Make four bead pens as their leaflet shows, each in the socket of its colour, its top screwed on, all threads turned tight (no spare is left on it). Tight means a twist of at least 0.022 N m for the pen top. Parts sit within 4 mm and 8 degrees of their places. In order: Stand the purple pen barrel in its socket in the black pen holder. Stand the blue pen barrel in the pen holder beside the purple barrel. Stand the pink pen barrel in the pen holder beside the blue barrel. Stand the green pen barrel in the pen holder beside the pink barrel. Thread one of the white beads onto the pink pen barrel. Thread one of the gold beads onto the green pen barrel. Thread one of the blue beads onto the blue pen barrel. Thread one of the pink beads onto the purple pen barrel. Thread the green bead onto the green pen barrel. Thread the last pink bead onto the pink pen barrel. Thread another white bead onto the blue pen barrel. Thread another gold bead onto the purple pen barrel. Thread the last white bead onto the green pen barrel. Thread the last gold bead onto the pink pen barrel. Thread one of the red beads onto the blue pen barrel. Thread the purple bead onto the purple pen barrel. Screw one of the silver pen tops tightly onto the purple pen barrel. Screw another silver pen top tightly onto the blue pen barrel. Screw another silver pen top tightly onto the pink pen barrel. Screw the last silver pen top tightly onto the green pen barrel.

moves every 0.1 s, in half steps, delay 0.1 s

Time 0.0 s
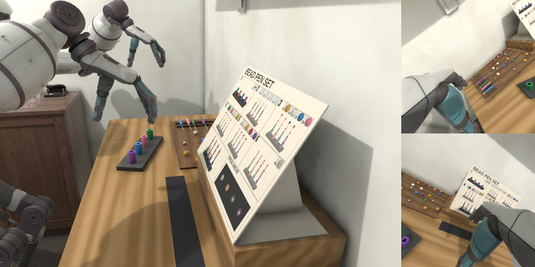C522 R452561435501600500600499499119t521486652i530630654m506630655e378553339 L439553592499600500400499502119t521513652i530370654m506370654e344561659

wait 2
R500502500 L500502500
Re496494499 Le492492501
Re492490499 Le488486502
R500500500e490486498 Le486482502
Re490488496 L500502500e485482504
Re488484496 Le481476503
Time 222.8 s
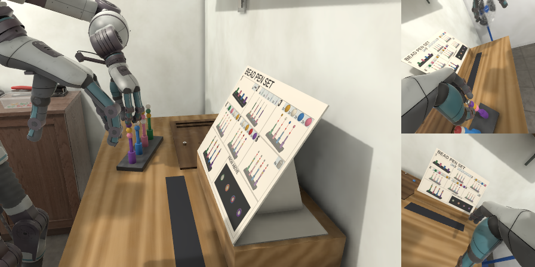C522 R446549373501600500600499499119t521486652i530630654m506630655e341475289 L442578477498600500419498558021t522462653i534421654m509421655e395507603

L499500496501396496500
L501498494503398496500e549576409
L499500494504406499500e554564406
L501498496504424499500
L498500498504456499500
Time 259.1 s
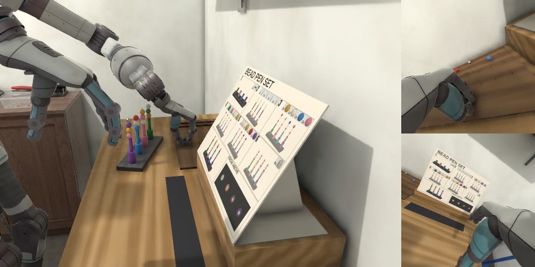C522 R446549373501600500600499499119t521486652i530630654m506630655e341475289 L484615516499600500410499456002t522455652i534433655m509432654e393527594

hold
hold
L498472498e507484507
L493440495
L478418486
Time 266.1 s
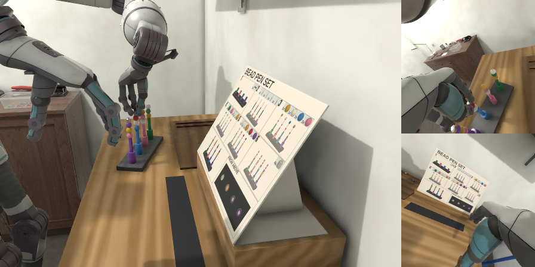C522 R446549373501600500600499499119t521486652i530630654m506630655e341475289 L445577493499600500581501441006t521457653i534431655m508431654e429487572

L501500504500414500500i500489499
L501498504500402500500t500502501i500495500m501496501e460512560
L501502506500396502500i499501500
L501500504498396502500t500498500e441510577
L499500504498396500500t500499500i500501500
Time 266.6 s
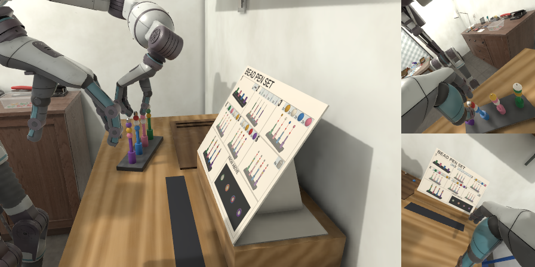C522 R446549373501600500600499499119t521486652i530630654m506630655e341475289 L445577493499600501598501519023t521464653i534421655m509421655e419490586

L497500504498396498500e426500583
L497502504498396500500
L499498504496396499500e418490580
L497500504496400497500
L498498502496406497500
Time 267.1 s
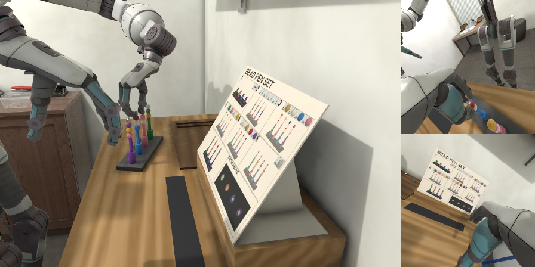C522 R446549373501600500600499499119t521486652i530630654m506630655e341475289 L445577494498600502543499590022t521463653i534421655m509421655e400489605

L496498499496418497500e442482547
L498498500496428497500
L498500500498434498500
L496502499498438500500
L496500499498440498500e463518518
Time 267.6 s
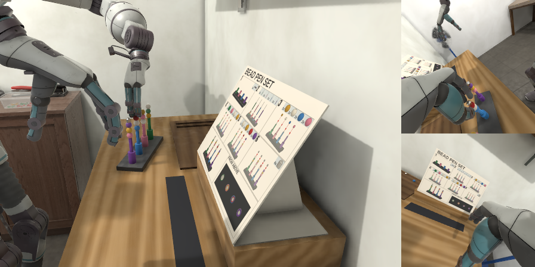C522 R446549373501600500600499499119t521486652i530630654m506630655e341475289 L445578494498600501476498597022t521463653i534421655m509421655e389486614

L496498499498440498500
L496500499500440498500
L498502500500436498500
L500500498501432496500
L500500498501428496500
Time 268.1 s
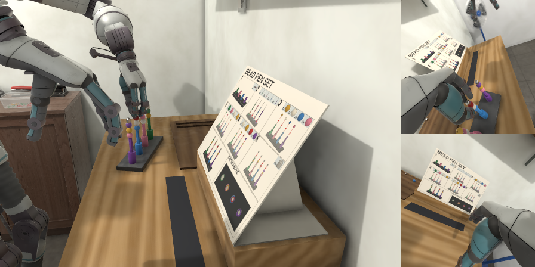C522 R446549373501600500600499499119t521486652i530630654m506630655e341475289 L444578494497600500428498569022t521463653i534421655m509421655e383495615

L499500496501418496500e518556475
L499500496502406498500
L501498494502398498500
L503496494503398496500e562580421
L501500496505406497500
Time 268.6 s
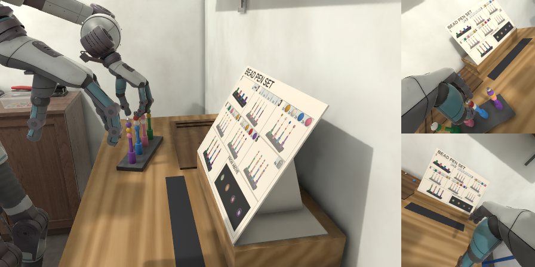C522 R446549373501600500600499499119t521486652i530630654m506630655e341475289 L444578493498600498400498496022t521463653i534421655m509421655e391512604

L501500496506418499500
L498500498506448501500e536544441
hold
L500500500504496499500
hold
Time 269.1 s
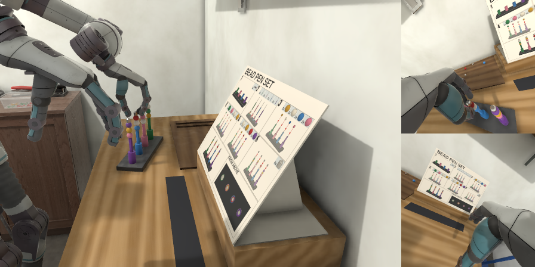C522 R446549372501600500600499499119t521486652i530630654m506630655e341475289 L444577493499600500413499450022t521463653i534421655m509421655e398522593

L500500500500500500500
hold
hold
Lt500498500i500502500m500502500
L500500500500502500500t500495500i500505500m500505500
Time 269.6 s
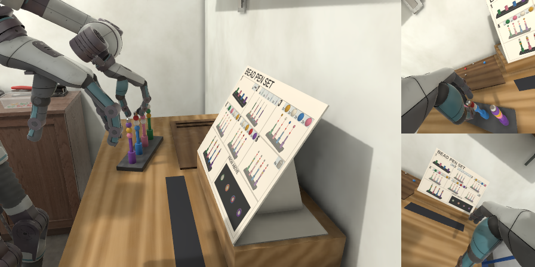C522 R446549373501600500600499499119t521486652i530630654m506630655e341475289 L444578493499600500414499450021t521463653i534422655m509421655e398522593

L500500500500504500500t500495500i500505500m500506500
L500500500500504500500t500495500i500506500m500506500
Lt500495500i500506500m500506500
L500500500500508500500t500495500i500506500m500506500
L500500500500534500500t500495500i500506500m500506500
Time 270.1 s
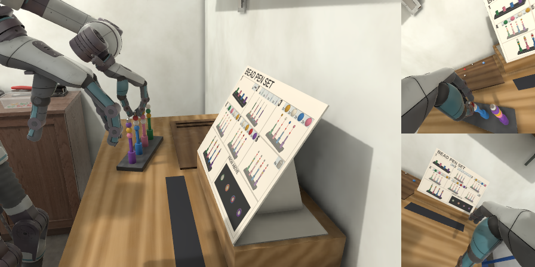C522 R446549373501600500600499499119t521486652i530630654m506630655e341475289 L444578493499600500412499453005t521456654i534430655m509430655e398521594

L500500502500562500500t500497499i499502499m499502499e466446559
L499502506500586500500t500493497i499503498m499503497
L499500506498598500500t501488496i499504498m499504497
L499500504496602501500t501488496i499505498e441420575
L499498504496600501500m500505498
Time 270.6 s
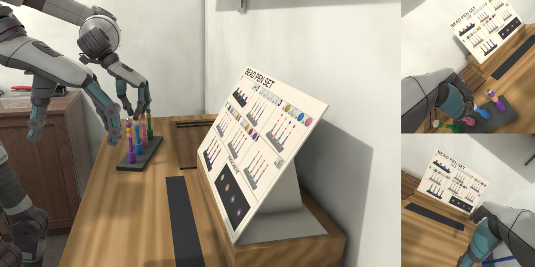C522 R446549373501600500600499499119t521486652i530630654m506630655e341475289 L444578493499600502403498526001t522453653i534431655m509432654e387505610

L502498502496588501500i498506498
L504498503496576501500i498507498
L502498502495570503500e502446512
L502498502496566501500
L504498501496562501500
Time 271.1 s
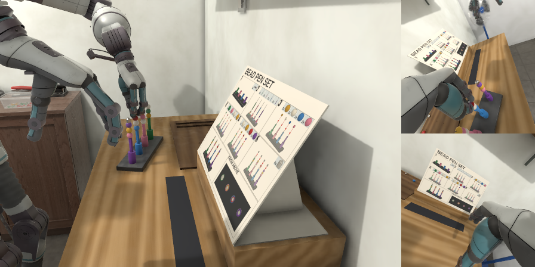C522 R446549373501600500600499499119t521486652i530630654m506630655e341475289 L444578494500600501443499582000t522453653i534431655m509433654e385491616

L504500501498558502500e532458489
L504500501498558502500
L504500501500558502500
L504500501499558504500
L502498498499560504500e541496472
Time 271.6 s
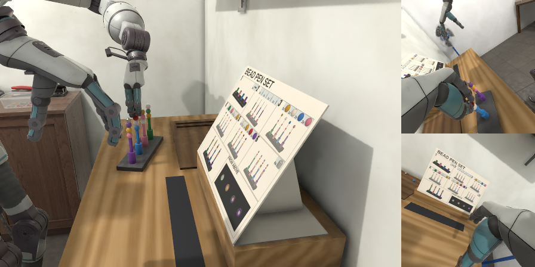C522 R446549373501600500600499499119t521486652i530630654m506630655e341475289 L445578494500600500492500600000t522453653i534431655m509433654e392485612

L502498498500570502500
L503498496500582502500e560506453
L503500496500592502500
L503500496502600502500e578510430
L503500496502604502500
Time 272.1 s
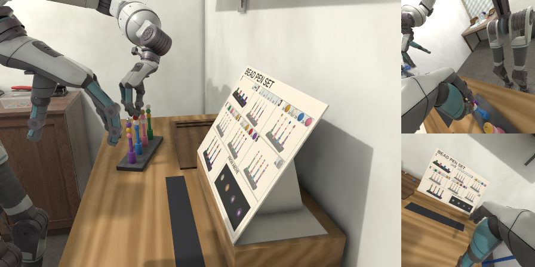C522 R446549373501600500600499499119t521486652i530630654m506630655e341475289 L445578494500600499562501579000t522453653i534431655m509433654e407487600

L503500494502604502500e581500414
L501500494504604501500
L501498494504606501500e571490414
L499500496504606501500
L499500496504604501500e555484424
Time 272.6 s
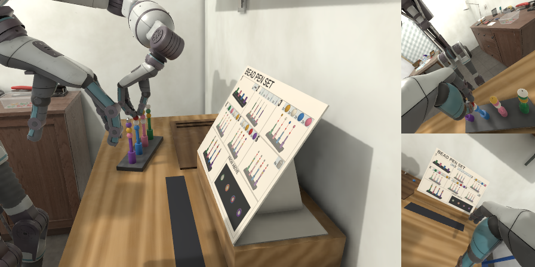C522 R446549373500600500600500499119t521486652i530630654m506630655e341475289 L445578493499600498600501496000t522453653i534431655m509433654e424486580

L499498496504598501500
L498498498502590500500t500490497m500503499e535480445
L498498498502566498500
L498498498502532498500
hold
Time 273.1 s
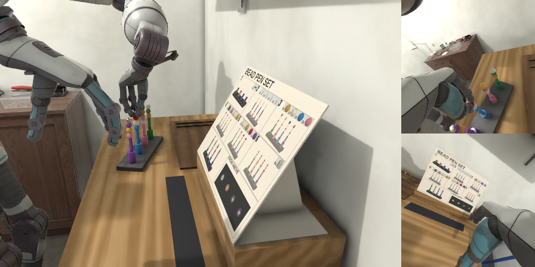C522 R446549372501600500600499499119t521486652i530630654m506630655e341475289 L445578493499600499577500436000t521453653i534431655m509433654e432483569

hold
Lt500493498i499506498m500502499
L500500500502498500500t500498499i500502499m500501499
Lt500501500i500499500m500499500
L500500500500496500500
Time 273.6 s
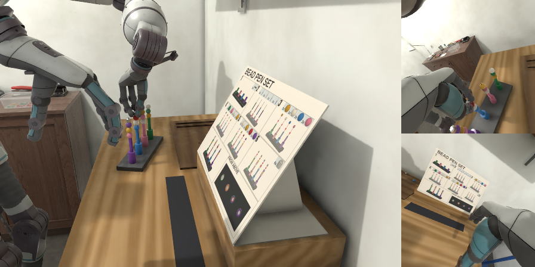C522 R446549373501600500600499499119t521486652i530630654m506630655e341475289 L445578493499600500578501437002t521454653i534431655m509432654e432483569

Li499499500m500499500
L500500502500492500500t500501500i499499500m500499500
L500500502500466500500t500503500i500497500m500497500
L502500500500438500500t500508500i500492500m500491500e481510531
L502500502500414500500t500508500i500489499m500488500
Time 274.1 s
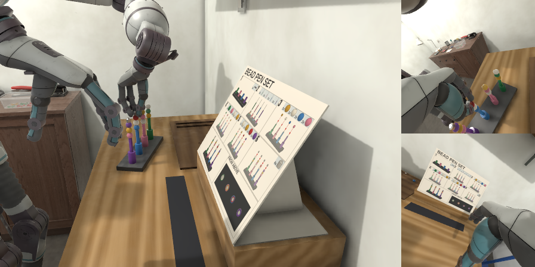C522 R446549373501600500600499499119t521486652i530630654m506630655e341475289 L445578493499600500590501457011t521458653i534426655m509427654e430484572

L501500504500402500500i500494499m500493500e457514562
L499502506498396500500t500502500i500499500m500498500
L499500504498396500500e440508579
L497502504498396502500
L499500504496396499500e427500585
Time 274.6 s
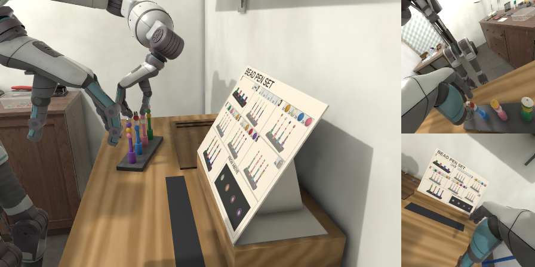C522 R446549373501600500600499499119t521486652i530630654m506630655e341475289 L445578493499600502589500545022t521463653i534421655m509421654e417487589

L499500504496394499500
L497498504496396499500e420490580
L497498504496402499500
L498498502496408497500
L496498501498420498500e444482545
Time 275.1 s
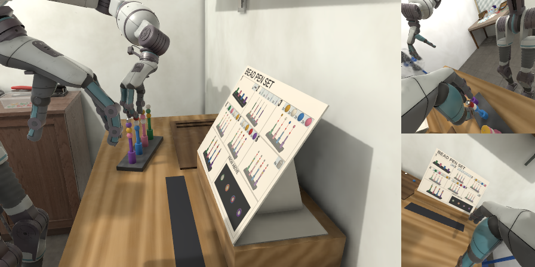C522 R446549373501600500600499499119t521486652i530630654m506630655e341475289 L445578494498600501520499598022t521463653i534421655m509421654e399485608

L496500499498432498500
L498500500498438498500
L498502500498440498500
L498498500498442498500
L496498499498444498500
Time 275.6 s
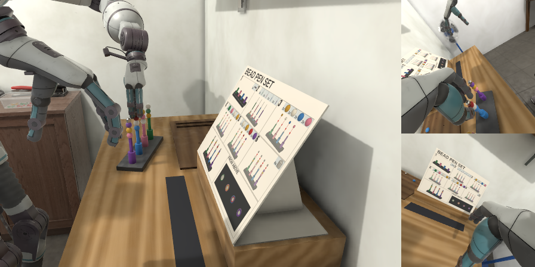C522 R446549373501600500600499499119t521486652i530630654m506630655e341475289 L445578494498600501468498595022t521463653i534421655m509421654e392482613

L496500499498444498500
L498500500498440498500
L498500498500434498500
L498500498500430498500
L499500496501424496500
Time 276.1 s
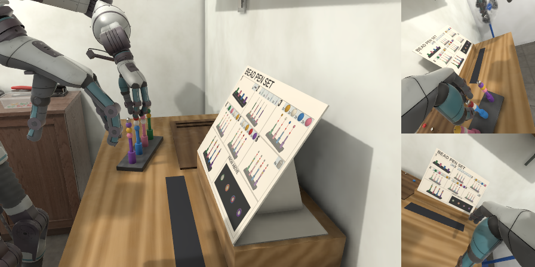C522 R446549373501600500600499499119t521486652i530630654m506630655e341475289 L444578494498600500419498559022t521463653i534421655m509421654e385493615

L499500496503412496500e524562467
L499500496502402498500
L501498496502398498500e560574431
L499502496502402498500
L501500496504410499500e562572417
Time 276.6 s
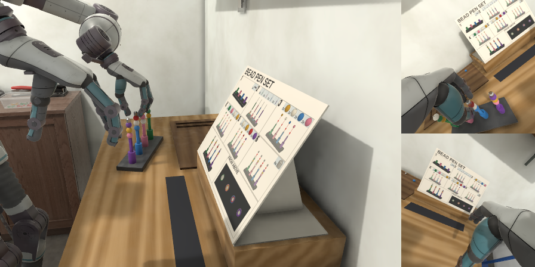C522 R446549373500600500600500499119t521486652i530630654m506630655e341475289 L444578493498600498402498479022t521463653i534421655m509421654e395511602

L501498496506432499500
L499500496506464499500
L498502500
hold
hold
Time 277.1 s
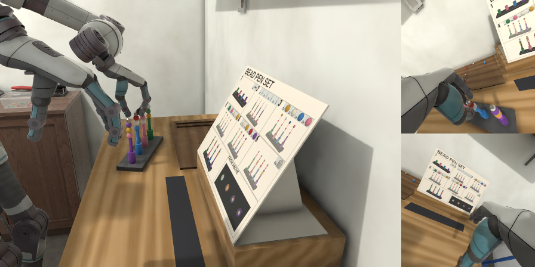C522 R446549373501600500600499499119t521486652i530630654m506630655e341475289 L444578493499600500414499449022t521463653i534421655m509421654e401518593

L500500500500502500500t500497500i500504500m500502500
Lt500495500i500506500m500504500
L500500500500504500500m500504500
Lt500496500i500506499m500504500
L500500500500504500500t500497500i500506499m500504500
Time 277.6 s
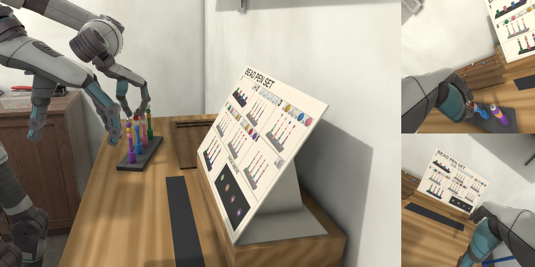C522 R446549373501600500600499499119t521486652i530630654m506630655e341475289 L444578493499600500413499451012t521458653i534427655m509425654e400518594

L500500500500508500500t500497500i500505500m500504500
L500500500500534500500t500496500i500504500m500504500
L500500502500562500500t500496500i500504500m500504500e466448557
L499500504498584500500t500499500i500501500m500500499
L499500504498598502500t500495498i499502499m500501499e438422579
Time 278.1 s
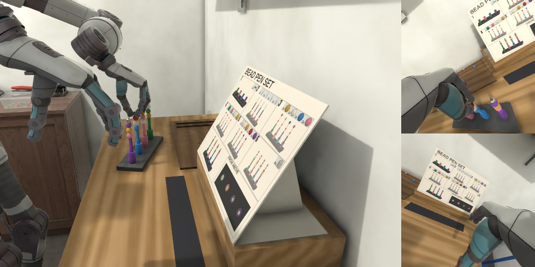C522 R446549372501600500600499499119t521486652i530630654m506630655e341475289 L444578493499600501401499489004t521456654i534433655m509429654e395509603

L499500506498602502500t501490496i499503498m500503498
L501498506496600501500t501490496i499504498m500505498e448424558
L499500504494590501500t501491497i499505498m500506498
L502498502494578501500
L502500500496570501500
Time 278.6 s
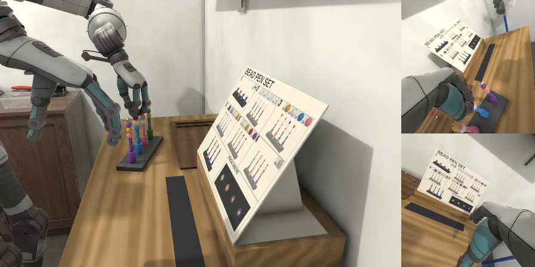C522 R446549373501600500600499499119t521486652i530630654m506630655e341475289 L444578494499600501425499566001t523453652i534433654m509430654e385492615

L504500501498564502500m500504498e516450501
L504498501498558502500
L504498501497554504500e532452489
L502500502497554504500
L504500501498556502500
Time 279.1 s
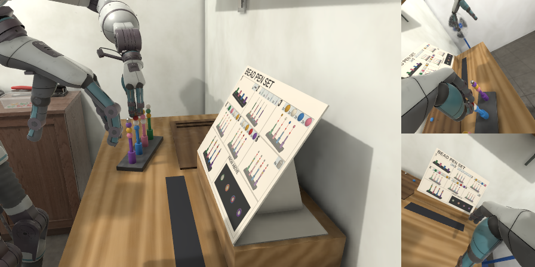C522 R446549373500600500600500499119t521486652i530630654m506630655e341475289 L444578494500600501469499595001t523453652i534433654m509431653e391481614

L502500500500556502500e536484478
L500500500500556502500t499491497m499503499e539488474
L502498498500562502500
L502500498500574502500
L502500498502584502500e557518451
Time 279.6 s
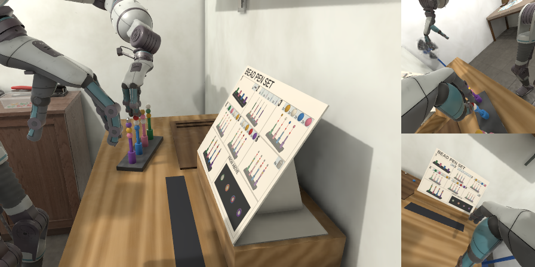C522 R446549373501600500600499499119t521486652i530630654m506630655e341475289 L445578494500600500525500597001t522453652i534433654m508430653e400481607

L502500498502592502500
L503500496502600502500e577508426
L501502494502604502500
L503500494502604502500e579498412
L501500496504604501500
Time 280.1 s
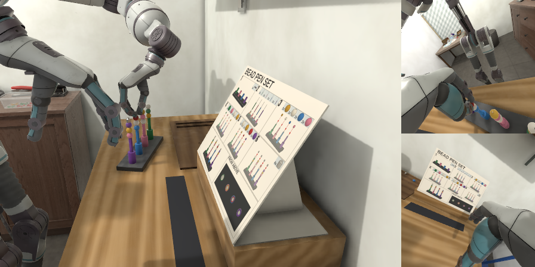C522 R446549373501600500600499499119t521486652i530630654m506630655e341475289 L445578494500600498591501542001t521453652i534433654m508430654e418484590

L501498496504606501500e567488412
L499500496504606501500
L499500496504602499500e551482423
L496500497504594499500
L498498498504580499500
